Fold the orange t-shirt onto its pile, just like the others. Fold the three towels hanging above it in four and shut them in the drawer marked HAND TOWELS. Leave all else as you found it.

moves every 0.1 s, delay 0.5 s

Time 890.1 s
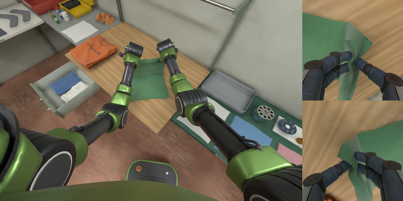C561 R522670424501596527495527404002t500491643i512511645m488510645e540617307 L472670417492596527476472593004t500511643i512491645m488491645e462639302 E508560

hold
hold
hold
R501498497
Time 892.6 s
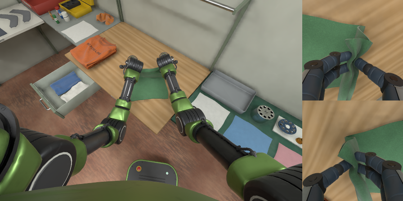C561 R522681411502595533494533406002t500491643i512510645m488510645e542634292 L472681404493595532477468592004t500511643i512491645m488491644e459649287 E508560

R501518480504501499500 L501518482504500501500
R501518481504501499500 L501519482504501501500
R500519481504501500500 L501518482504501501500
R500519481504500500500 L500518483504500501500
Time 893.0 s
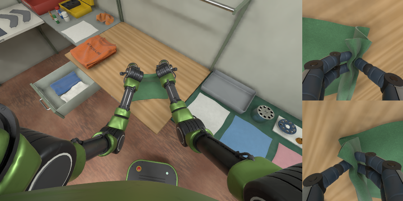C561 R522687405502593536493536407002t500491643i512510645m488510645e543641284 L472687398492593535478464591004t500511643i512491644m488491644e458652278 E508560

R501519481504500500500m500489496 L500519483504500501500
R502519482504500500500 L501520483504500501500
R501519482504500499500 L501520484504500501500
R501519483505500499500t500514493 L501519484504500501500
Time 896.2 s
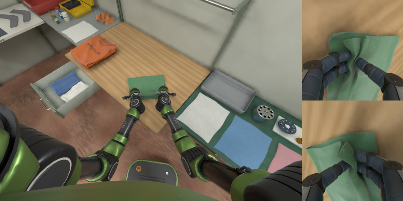C561 R523713381505585553493553415008t500488644i512513645m488512646e549654258 L472713377489585552481447583009t500514644i512488645m488488645e452658254 E508560

R501499494m500502500 L501499494t500501500
R501498490499500500500 L501499490499499500500
R501497486498500500500 L501498486498499500500
R501496482497500501500 L502496482497500500500
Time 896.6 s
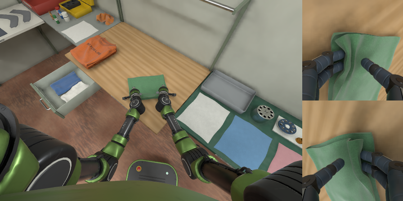C561 R523712380505585553493553415028t500476646i512522647m488522647e549654257 L472713376489585552481447583029t500524645i512477647m488477647e451658253 E508560

R502495479496500501500 L502495479496500499500
R502492479495500500500 L502492478496500499500
R502490479494500500500 L502489479495500499500
R502487485494500500500 L501487484494500499500
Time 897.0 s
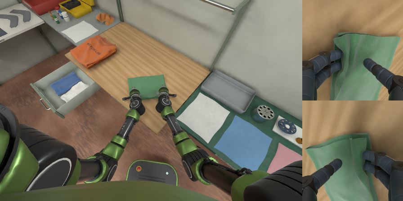C561 R523712378505585552493553415036t500473645i512526646m488526646e550655255 L473712374488585551481447583037t500528645i512474647m488473646e451658252 E508560

R501486490494500501500 L501485491494500499500
R501484496494500501500 L500485496493500498500
R500484499493500501500 L500484499493500498500
R500483501493500500500 L500483500493500498500
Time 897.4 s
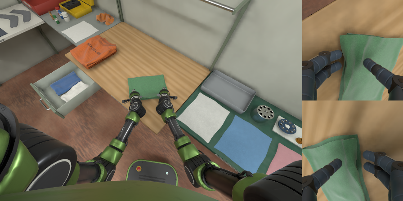C561 R524711372504587549493549413036t500473645i512526646m488527646e551656250 L473711367489587548480451585037t500527645i512473647m488473646e449658247 E508560

R500482501493500500500 L500482501493500499500
R500481501493500500500 L500481501493500499500
R499479502492500501500 L500479502493500499500
R499479503492500501500 L500479502493500498500
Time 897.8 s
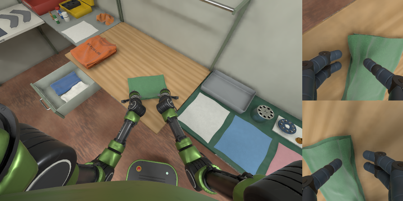C561 R524707368504590543492543410037t500473645i512526646m488527646e552657248 L474707363490590542480457588037t500527645i512473647m488473646e448658246 E508560

R500479503492500501500 L500479504493500498500
R500481504493500501500 L500481504493500498500
R500483503494500500500 L500483504494500499500
R500487503496500500500 L500487502496500499500
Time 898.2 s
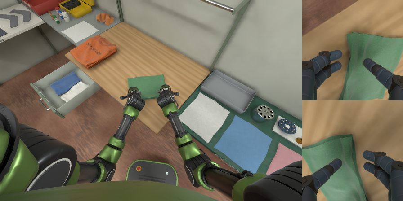C561 R524700368503594534492534406037t500473645i512526646m488527646e551656251 L474700364492594533479466592037t500527645i512473647m488473646e450658249 E508560

R500491501 L500491502497500500500
R500495500499500500500
hold
L500499499
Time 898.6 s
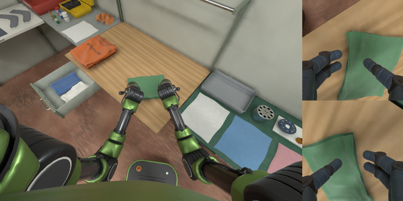C561 R524693369502597525492525404037t500473645i512526646m488527646e550655257 L474693365494597525478475594037t500527645i512473647m488473646e451658254 E508560

hold
hold
B500501499
B501506496
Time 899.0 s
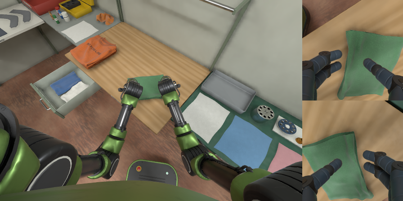C561 R524690370502598521492521403037t500473645i512526646m488527646e549654260 L474690366495598520478479595037t500527645i512473647m488473646e453658257 E508560

B502512492
B504518487
B505524483
B506531479
B507537475
B509541471
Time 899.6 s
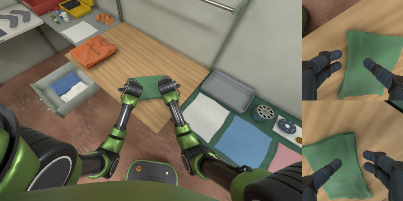C561 R524690370502598521492521403037t500473645i512526646m488527646e548653261 L473690366495598520478479595037t500527645i512473647m488473646e452658258 E508560

B510546468
B511551465
B512555462
B513558459
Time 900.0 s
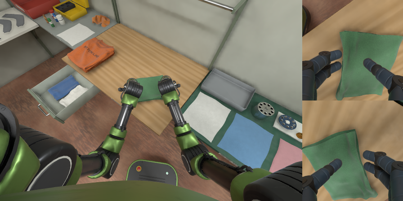C561 R524690370502598521492521403037t500473645i512526646m488527646e548653261 L473690366495598520478479595037t500527645i512473647m488473646e452658258 E508560

B514561457
B514564455
B515567453
B516568452
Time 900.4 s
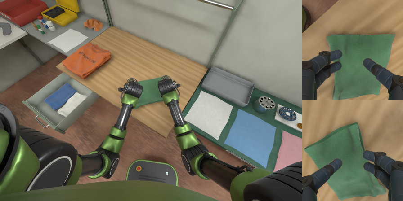C561 R524690370502598521492521403037t500473645i512526646m488527646e548653261 L473690366495598520478479595037t500527645i512473647m488473646e452658258 E508560

B516569452
B516569451
B516569451
B516569452
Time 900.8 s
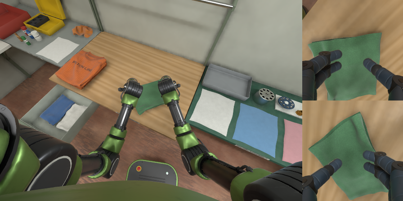C561 R524690370502598521492521403037t500473645i512526646m488527646e549653261 L473690366495598520478479595037t500527645i512473647m488473646e452658258 E508560

B515568453
B515566454
B514563456
B513560457
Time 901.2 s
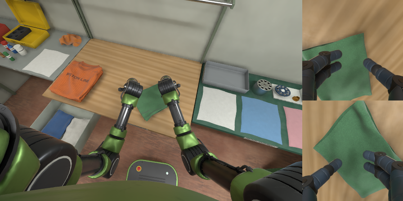C561 R524690370502598521492521403037t500473645i512526646m488527646e549653261 L474690366495598520478479595037t500527645i512473647m488473646e453658258 E508560

B512557460
R502499499 B512553463
B511549466
B510544469
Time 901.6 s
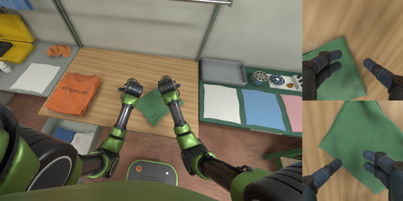C561 R524690370502598521492521403037t500473645i512526646m488527646e549653261 L474690366495598520478479595037t500527645i512473647m488473646e453658258 E508560

B508539472
B507534476
B505528481
B504522485
